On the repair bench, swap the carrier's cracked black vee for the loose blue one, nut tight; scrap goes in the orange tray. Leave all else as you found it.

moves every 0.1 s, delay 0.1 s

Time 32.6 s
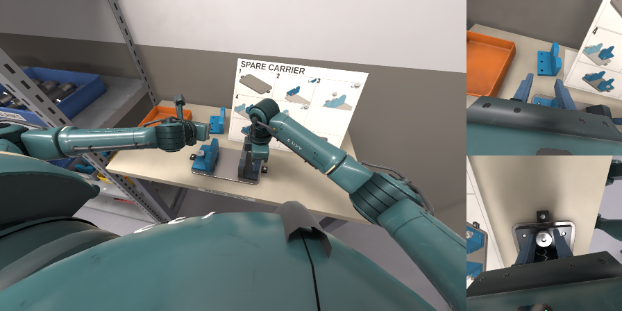C551 R516625339500600500498500400036e569578286 L471603367517556581598500480043e389562303 E518551

R501500500500500500500
hold
R500500499500489500500
R500499500500468500500
R500498500500452500500
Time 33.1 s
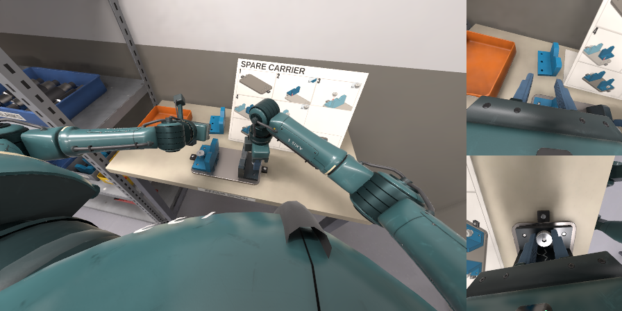C551 R516625339500600500510500401028e569577286 L471603367517556581598500479043e389562303 E518551

R500498500500447500500e504492503
R500497500499447501500
R500497500499447501500
R500496500500447500500
R500496500500447500500
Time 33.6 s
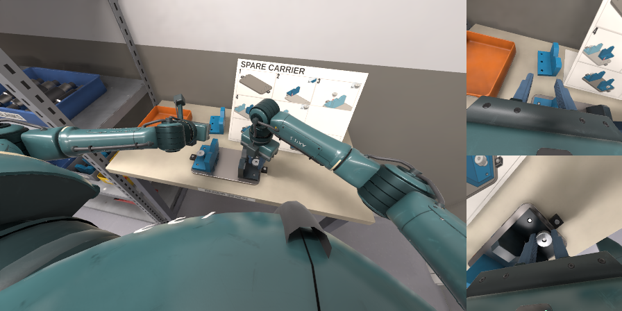C551 R516625339500600500588500452028e572572288 L471603367517556581598500480043e389562303 E518551

R500495500500447500500
R500495500500447500500
R500495500500447501500
R500495500500448501500
R500495500500448500500
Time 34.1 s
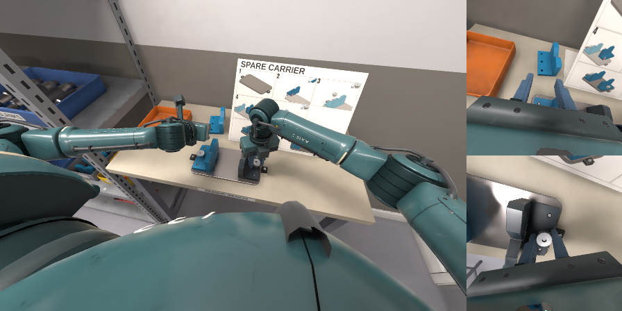C551 R516625339500600500589500545028e574567289 L471603367517556581598500479043e389562303 E518551

R500495500500447500500
R499495500500447501500
R499495500500447501500
R499495500499447500500e500495501
R499495500499447500500
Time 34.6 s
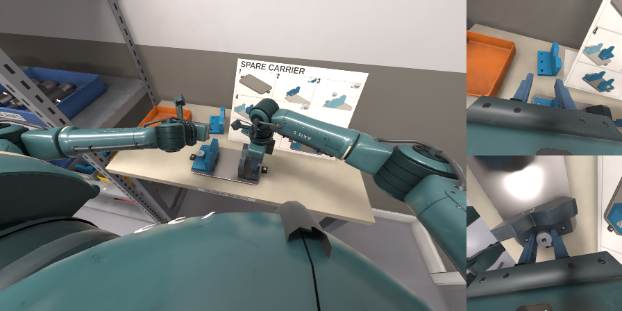C551 R516625339500600500513500599028e574563291 L471603367517556581598500479043e389562303 E518551

R499495500500447501500
R499495500500447501500
R499495500499447501500
R499495500499447500500
R499495500500447500500
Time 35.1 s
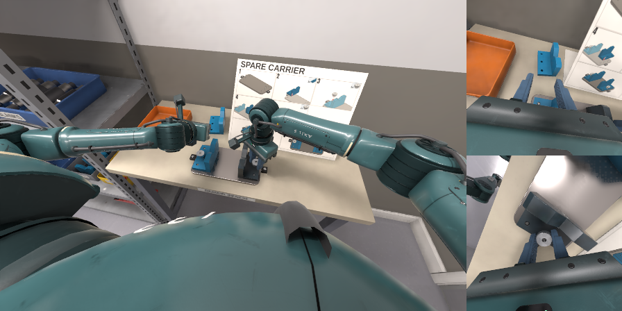C551 R516625339500600500425500567028e574560292 L471603367517556581598500480043e389562303 E518551

R499495500500447500500
R499495500500448500500
R499495500499448501500
R499495500499447501500
R499495500500447500500
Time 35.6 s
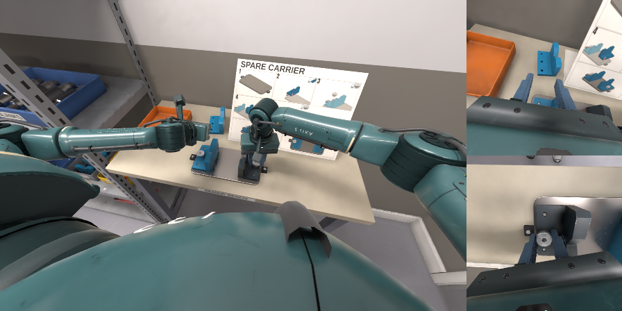C551 R516625339500600499403500476028e574557292 L471603367517556581598500480043e389562303 E518551

R499495500500459500500
R499495500500479501500
hold
hold
hold
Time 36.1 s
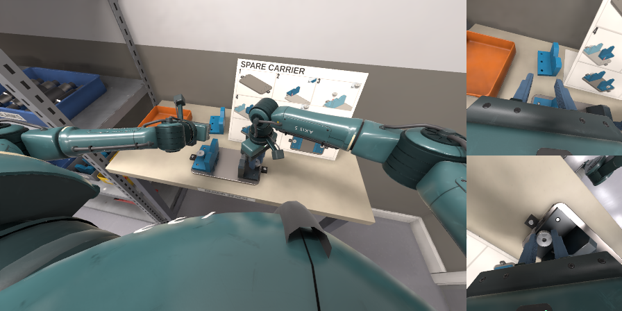C551 R516625339500600500425500434028e574556293 L471603367517556581598500479043e389562303 E518551

R499495500500500500510
R499495500500500500507
hold
R501501499500501500500
R502503499500512500500
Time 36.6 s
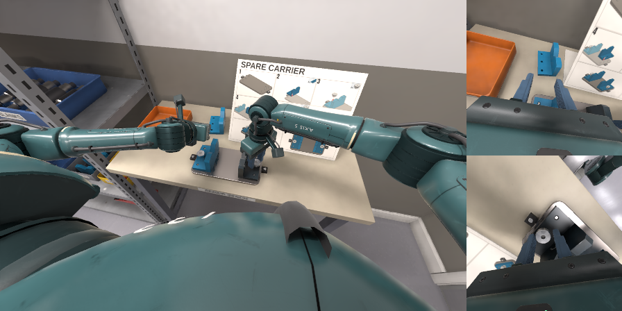C551 R516623339500600500425500434035e574555293 L471603367517556581598500480043e389563303 E518551

R501503499500533500500
R500502499500548500500
R500502500500552499500e499508498
R501502500500552499500
R501502500500553500500
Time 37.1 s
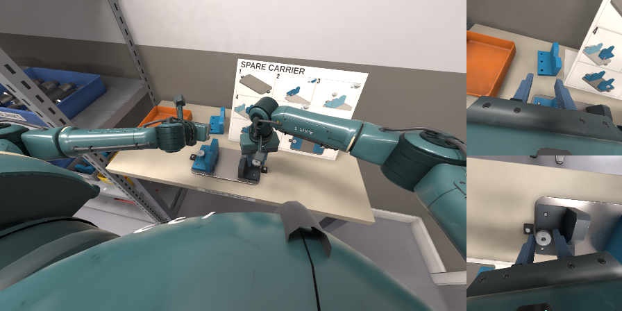C551 R516624339500600500400500507035e574558292 L471603367517556581598500479043e389563303 E518551

R500501500500553500500
R500501500500553499500
R500500500501553499500
R500500500501553500500
R500500500500553500500
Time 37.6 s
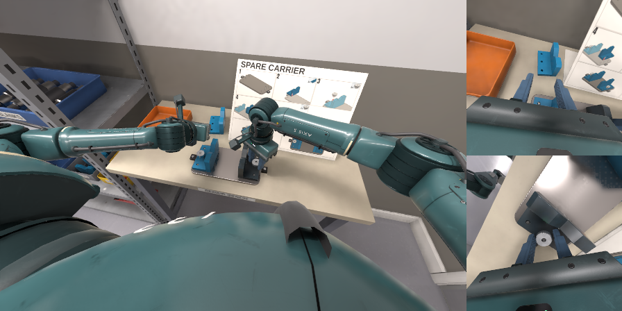C551 R516625339500600500450500587035e574561292 L471603367517556581598500479043e389563303 E518551

R500500500500552500500
R500500500500552499500e499509497
R500500499500553499500
R500500500501553500500
R500500500501552500500
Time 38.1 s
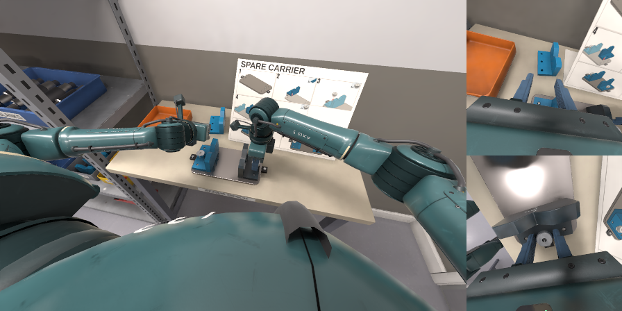C551 R516624339500600500544500590035e574565290 L471603367517556581598500479043e389562303 E518551

R500501500500553499500
R500500500500553499500
R500500500500553499500
R500500499500553500500
R500500500501552500500e497511496
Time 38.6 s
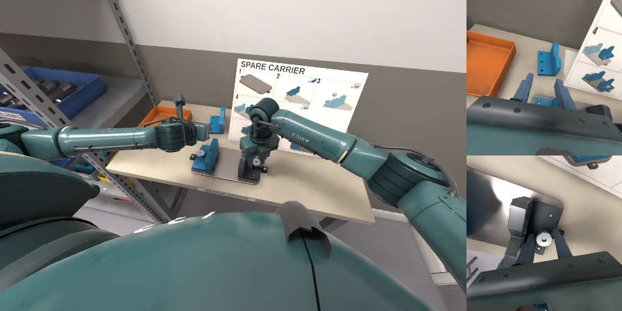C551 R516625339500600500599500515035e573568289 L471603367517556581598500479043e389562303 E518551

R500500500501552499500
R500501500500553499500
R500500500500553499500
R500500500500553500500
R500500500500553500500
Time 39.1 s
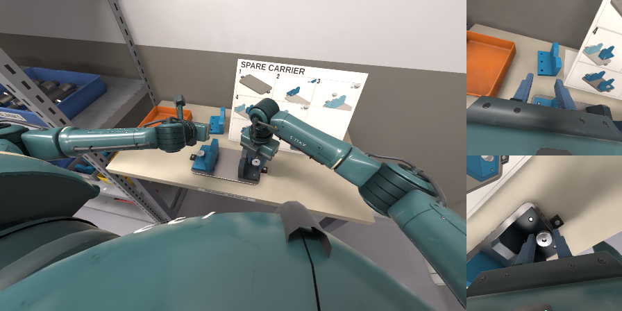C551 R516625339500600500568500427035e571574287 L471603367517556581598500480043e389563303 E518551

R500500500500553499500
R500500500500552499500e493512495
R500501499500541499500
R500501499500521499500
hold
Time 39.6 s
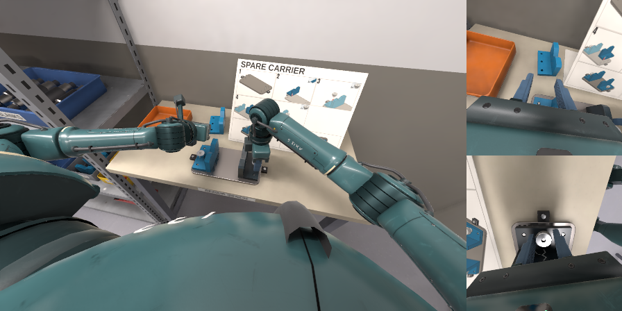C551 R516625339500600500498500400035e568578285 L471603367517556581598500479043e389562303 E518551

hold
R500500500500499500465
hold
hold
hold
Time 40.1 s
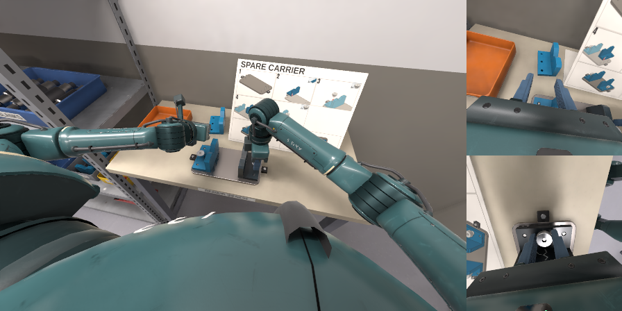C551 R516625339500600500498500400029e568578285 L471603367517556581598500479043e389562303 E518551

R500499499500488501500
R500499500500468501500
R500498500500453500500
R500498500500447500500
R500497500499447501500
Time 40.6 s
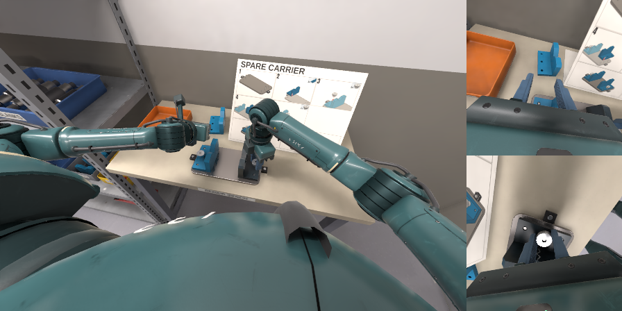C551 R516625339500600500555500416029e571575287 L471603367517556581598500480043e389562303 E518551

R500497500499447501500
R500496500500447500500
R500496500500448500500
R500495500500448501500
R500495500500447501500
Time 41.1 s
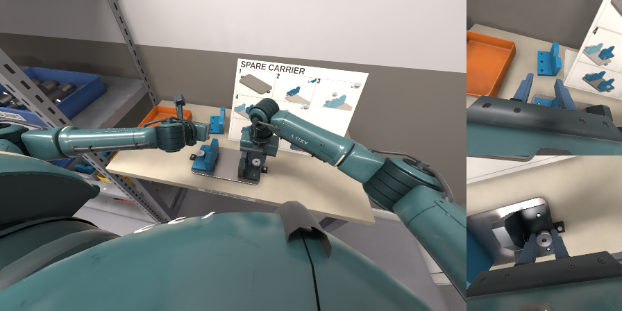C551 R516625339500600500600500498029e573569289 L471603367517556581598500480043e389562303 E518551

R500495500500447500500
R500495500500447500500e501493503
R500495500499447501500
R500495500499447501500
R500495500500447501500
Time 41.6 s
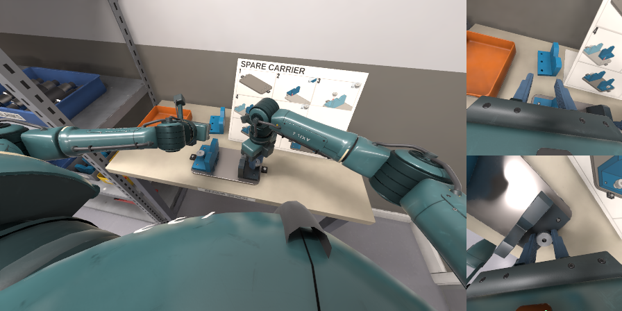C551 R516625339500600500558500582029e574565290 L471603367517556581598500479043e389562303 E518551

R500495500500447501500
R500495500500448500500
R500495500500447500500
R499495500499447501500
R499495500499447501500
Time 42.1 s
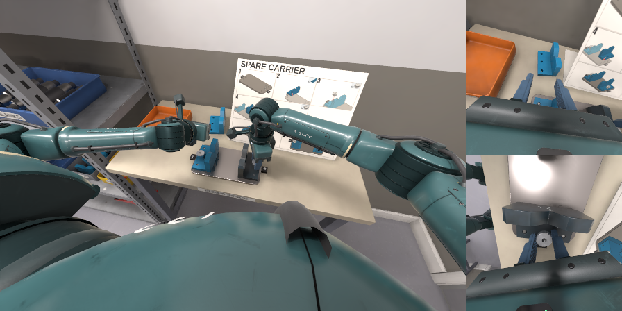C551 R516625339500600500465500594029e574561291 L471603367517556581598500480043e389562303 E518551

R499495500500447500500
R499495500500447500500
R499495500500447501500
R499495500500447501500
R499495500500447500500
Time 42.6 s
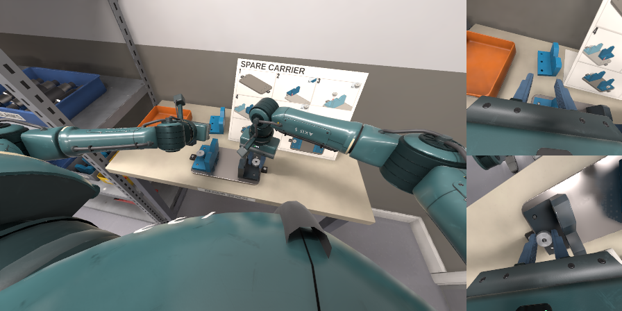C551 R516625339500600500403500524029e575558292 L471603367517556581598500480043e389562303 E518551

R499495500500447500500
R499495500499447500500
R499495500499447500500
R499495500500459501500
R500500500500480501500
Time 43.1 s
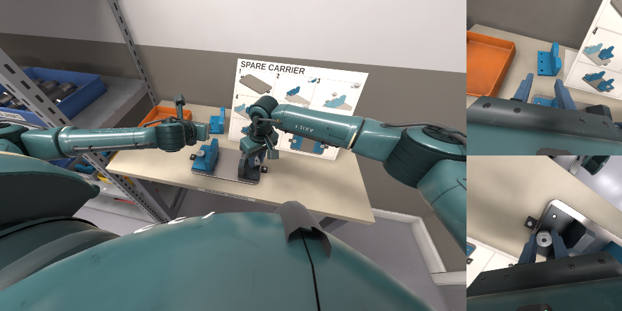C551 R516623339500600500422500438029e574555293 L471603367517556581598500480043e389562303 E518551

R500501500500495500500
hold
hold
R500498500
R500493499 L501500500
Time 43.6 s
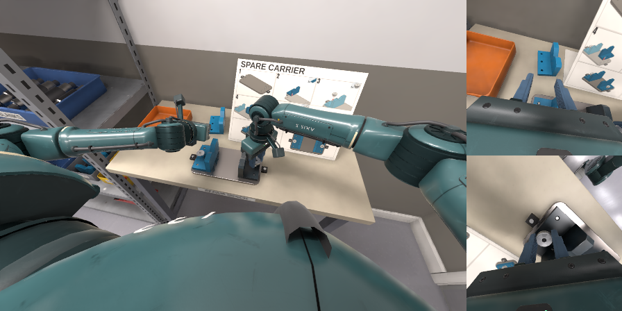C551 R516622339500600500425500434029e575554293 L471603367517556581598500479043e389562303 E518551

R502488499500502500500e504499499 L504500496
R507484498500504500500e509496498 L510500492
R515484496499508500500 L520501484498500501500
R523484495500511500500 L529502477497500501500
R529487493500514500500 L536502472497500501500
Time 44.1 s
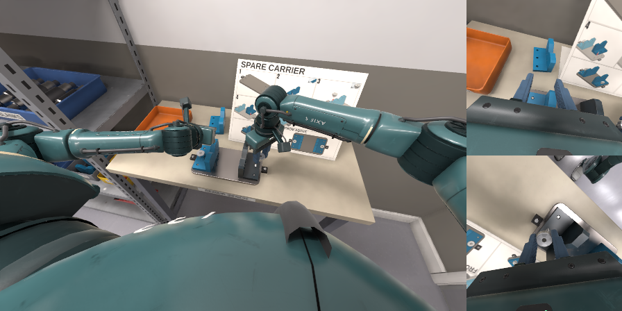C551 R522615338500600500418500442029e581552291 L479604361517558580598500479043e395567307 E518551

R533489493500517500500 L539502469497500501500
R535490492499518500500 L541501468497500500500
R535490492499517500500 L540502468497501500500
R532490493500516499500 L537505471497501501500
R527492494500514499500 L533508475497500501500
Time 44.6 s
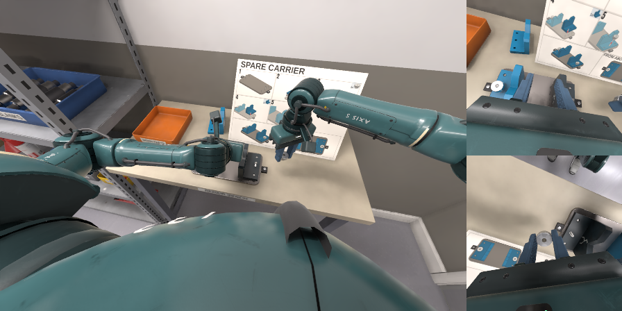C551 R540609334500600500405500470029e596549284 L499605344517562576598500479043e416579314 E518551

R520494496500511500500 L525514483
R513496497499507500500 L517520493499500500500
R506498498 L508524500
L503524504
R500500500500500500500 L501521504
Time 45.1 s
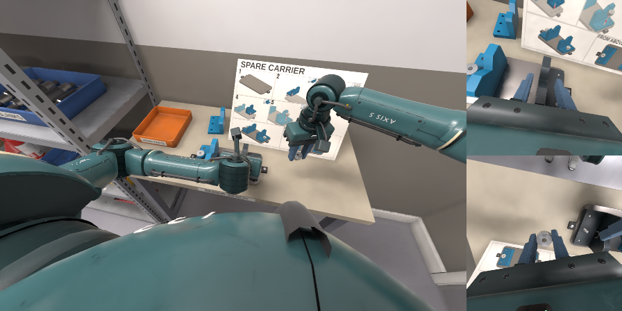C551 R546607333500600500402500481029e601548281 L508616341516564575598500479043e425585313 E518551

L501516504
L500511502
L500506501
L500503500
L500501500
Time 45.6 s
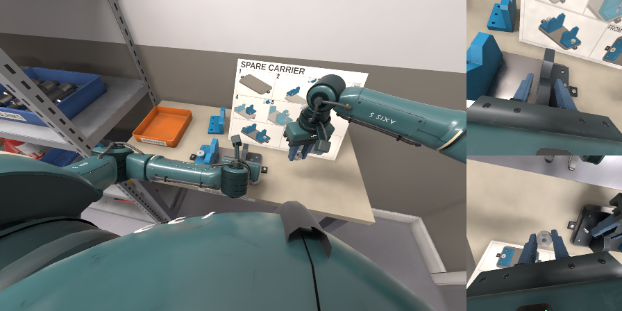C551 R546607333500600500402500481029e601548281 L508621342516564575598500479043e424587312 E518551

hold
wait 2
L499500500500500500460
L499500500500500500460
L500500500500500500460
hold
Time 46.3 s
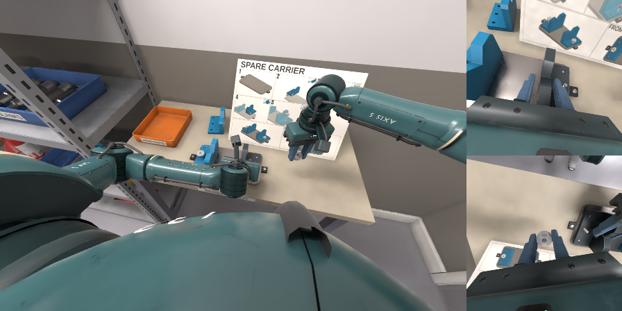C551 R546607333500600500402500481029e601548281 L508621342516564575598500479027e424586312 E518551

hold
hold
L500500500
L500497500
L500493500
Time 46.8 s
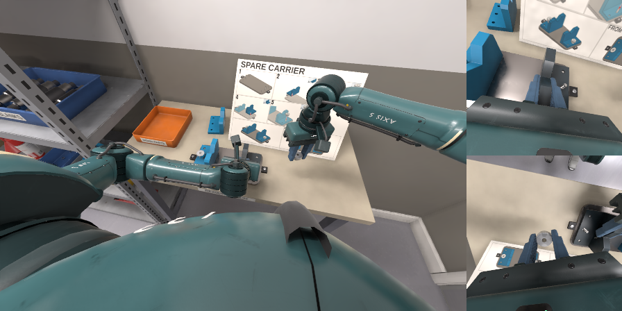C551 R546607333500600500402500481029e601548281 L508621342516564575598500479018e424586312 E518551

L500485500
L500479500
L500474500
L500473501
L500473500
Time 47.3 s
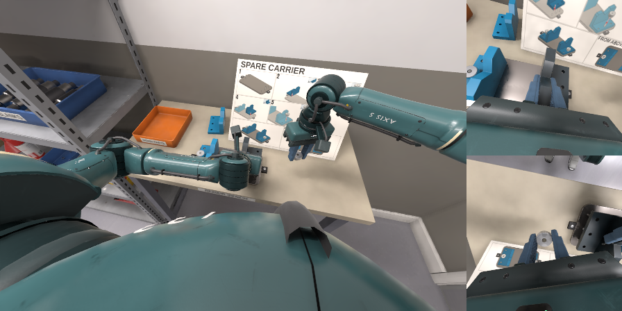C551 R546607333500600500402500481029e601548281 L507610342516564575598500479018e425583315 E518551

L498474502
L491478506
L481483511500499500500
L469490517500498500500
L459496522500497500500
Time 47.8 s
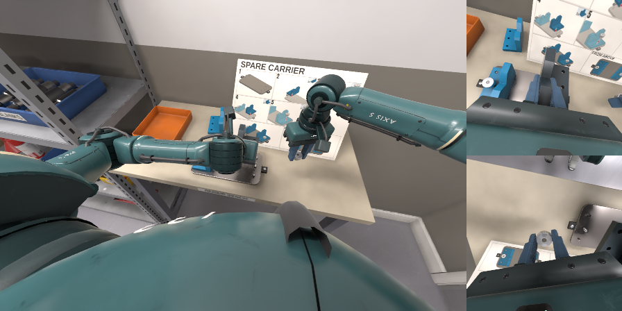C551 R546607333500600500402500481029e601548281 L500600346515564575598500480018e418577316 E518551

L453499525500496500500
L451500526501496500500
L451500526501496500500
L451500526500497500500
L451500527500497500500
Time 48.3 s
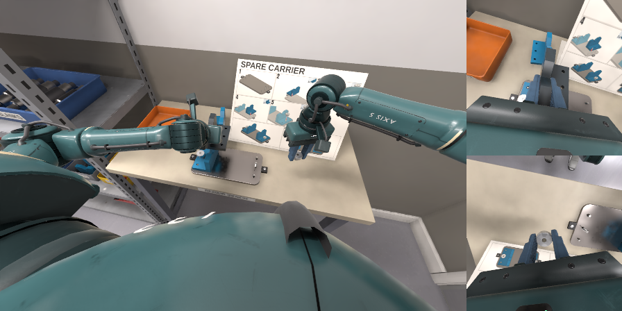C551 R546607333500600500402500481029e601548281 L474600360511564576599500486018e394566307 E518551

L450500527500496500500
L450500526500496500500
L451500526500497500500
L451500526501497500500
L451499526501496500500
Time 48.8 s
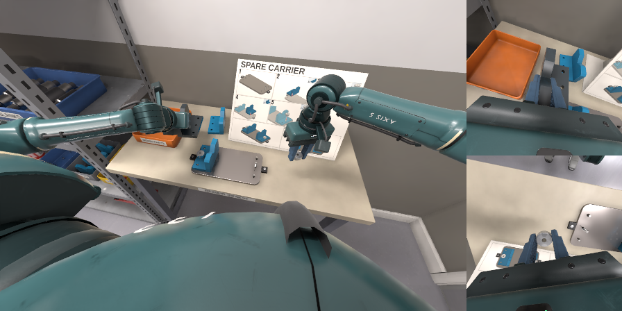C551 R546607333500600500402500481029e601548281 L448601375506564576600500492018e380554295 E518551

L451500526500496500500
L451500526500497500500
L452501525500497500500
L455503524500496500500
L465509519
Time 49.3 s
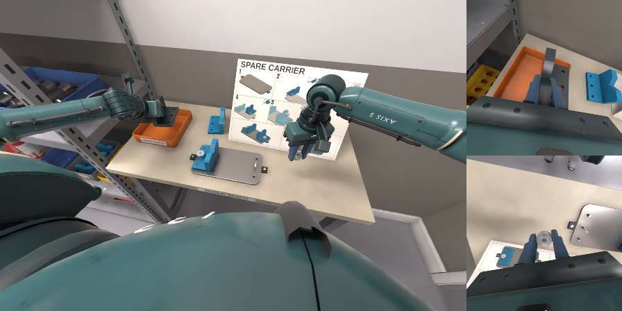C551 R546607333500600500402500481029e601548281 L423602388501564576600500498018e376548289 E518551

L475515513501497501500
L486516506
L495512502500499500500
L499507500
hold
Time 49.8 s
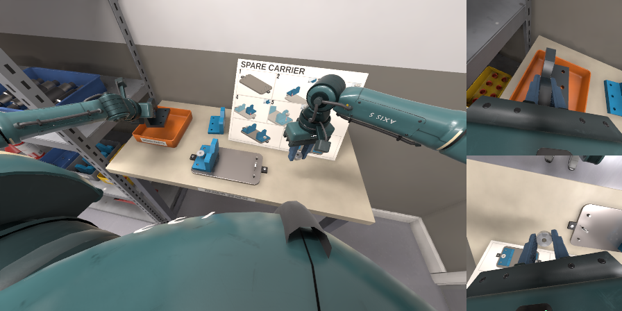C551 R546607333500600500402500481029e601548281 L415608392499564577600500501018e377549290 E518551

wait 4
L501498500
hold
hold
hold
L501503499
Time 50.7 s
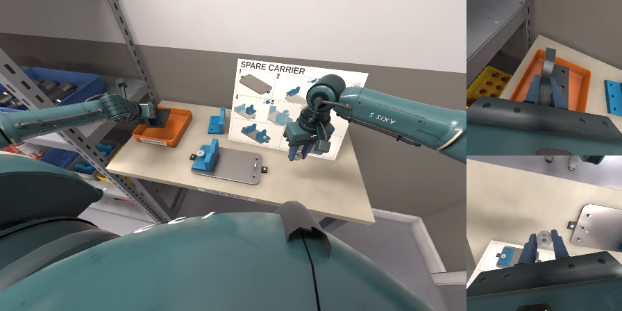C551 R546607333500600500402500481029e601548281 L415608392499564577600500501018e377549290 E518551

L502507499
L503513499
L505518500
L506521500
L505521499
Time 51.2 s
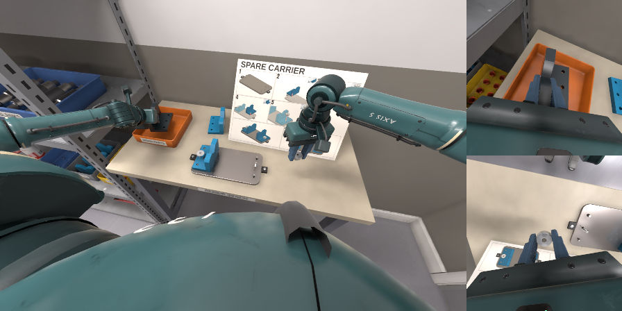C551 R546607333500600500402500481029e601548281 L417616392499564576600500501018e378553292 E518551

L503516499
L501512499
L500507500
R500500500 L501504500500500500528
hold
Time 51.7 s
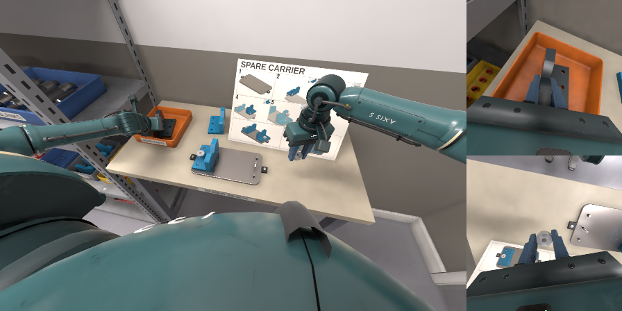C551 R546607333500600500402500481029e601548281 L418622392499564577600500501021e380556293 E518551

hold
hold
hold
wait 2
L500496499
L500489497
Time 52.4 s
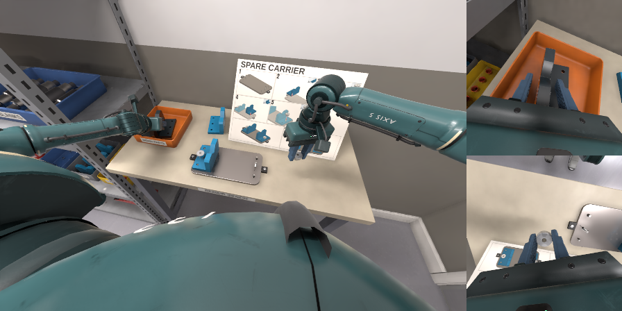C551 R546607333500600500402500481029e601548281 L418622392499564576600500501046e379556293 E518551

L500479495
L502472493500500500497
L510471493498500500500
L520475493496501500500
L534484495494503500500e507501512
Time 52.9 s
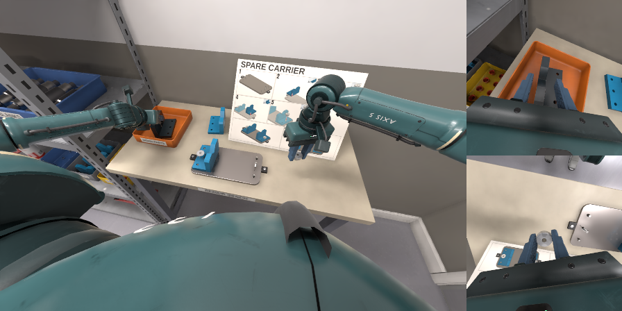C551 R546607333500600500402500481029e601548281 L421610389499566575600500501043e377551291 E518551

L545492497492504501500
L552498498490504501500
L555500498489505501500
L555500498489505501500
L555499498490504500500
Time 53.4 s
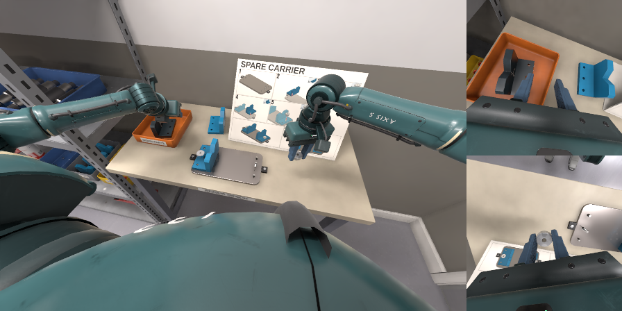C551 R546607333500600500402500481029e601548281 L446606387503577563600501493043e389558305 E518551

L555500497490504500500
L554500497490505501500
L550499498491504501500
L545499498492503501500
L533500498494503500500
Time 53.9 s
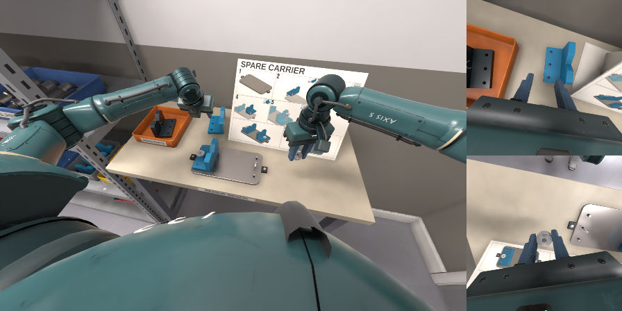C551 R546607333500600500402500481029e601548281 L474606386506587548599501485043e409562319 E518551

L521500499496502500500
L509500500498501500500
hold
L500500500
hold
L500501500
L502506500
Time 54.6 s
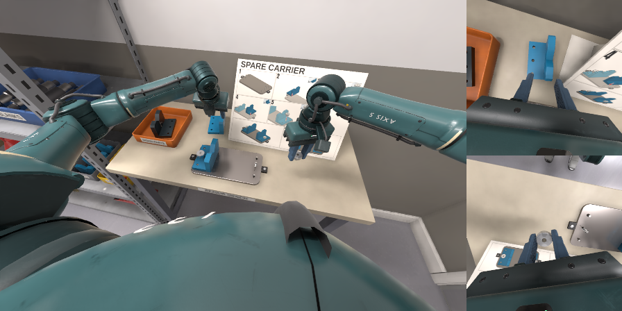C551 R546607333500600500402500481029e601548281 L483606385507590543598500483043e414563322 E518551

L504513501
L505519501
L505522502
L503522501500501500500
L500520502
